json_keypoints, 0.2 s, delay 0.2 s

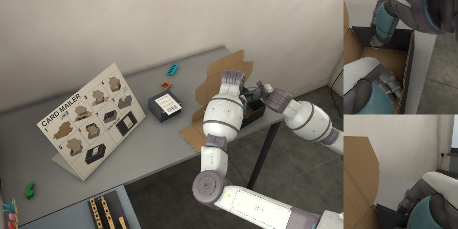R 873 -26 45, 56 33 -76, 42 -90 -8, 13, tips 23 43 150, 30 74 152, 6 78 151. L 754 112 38, -48 20 -85, -60 63 49, 58, tips 22 -17 153, 29 -96 154, 6 -93 153. Base. Camera 91 745 1081, 61 -27 -75, -41 -91 0
{"right": {"points": [806.3, -65.4, 136.3, 866.3, -11.4, 46.0, 880.1, -41.0, 43.4], "thumb": [23.2, 42.7, 150.4], "index": [30.3, 73.7, 152.0], "middle": [5.9, 78.1, 151.2]}, "left": {"points": [811.5, 87.7, 141.0, 730.6, 136.3, 57.4, 777.4, 87.4, 19.6], "thumb": [21.8, -16.5, 153.3], "index": [29.4, -95.8, 154.5], "middle": [6.5, -93.2, 152.5]}, "base": [0.0, 0.0, 0.000]}

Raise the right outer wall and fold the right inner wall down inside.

{"right": {"points": [814.2, -73.6, 130.1, 874.6, -22.3, 39.4, 882.9, -40.8, 36.8], "thumb": [24.7, 66.7, 142.5], "index": [29.7, 58.7, 147.2], "middle": [5.9, 74.1, 151.2]}, "left": {"points": [813.1, 89.0, 132.6, 730.2, 138.8, 51.2, 777.4, 89.3, 11.4], "thumb": [20.9, -17.2, 153.2], "index": [29.4, -96.9, 154.7], "middle": [6.0, -97.1, 154.1]}, "base": [0.1, 0.0, 0.000]}
